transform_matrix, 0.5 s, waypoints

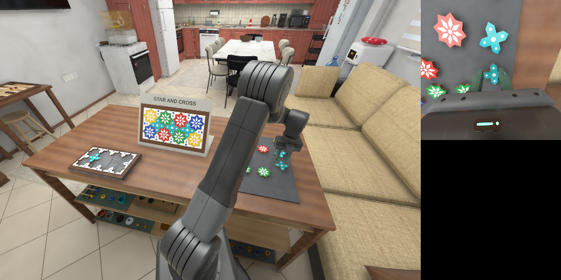R 380 -483 51, 0 1 -100, -37 -93 -1, 34. Base. Camera -86 -21 633, 75 -16 -64, -21 -98 0
matrix: 0.929 -0.371 -0.001 0.380 -0.371 -0.928 0.012 -0.483 -0.005 -0.011 -1.000 0.051; gripper: 0.034
base: 0.000 0.000 0.000

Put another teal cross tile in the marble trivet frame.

matrix: 0.928 -0.372 0.000 0.379 -0.372 -0.928 0.007 -0.492 -0.002 -0.006 -1.000 0.047
